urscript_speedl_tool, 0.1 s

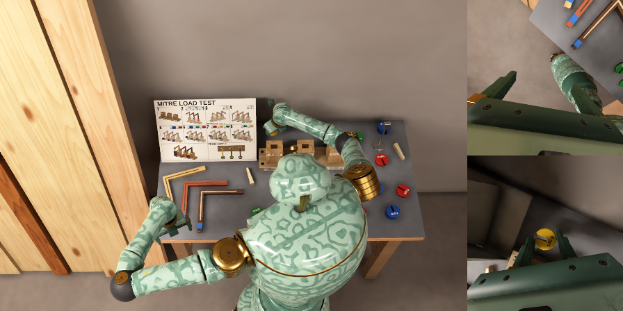R 85 1886 1173, -17 95 25, 81 -1 59, 43. L -296 1737 642, 3 100 -7, 91 0 42, 110. Base. Camera 1961, -4 87 49, 100 5 0

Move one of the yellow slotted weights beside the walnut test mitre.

speedl(in_tool([0.013, -0.066, -0.232, -0.07, -0.11, 0.17]), a=5) # right
rq_move(179) # right
speedl(in_tool([0.000, 0.000, 0.000, 0.00, 0.00, 0.00]), a=5) # left
rq_move(0) # left
set_base([0.000, 0.000, 0.00])
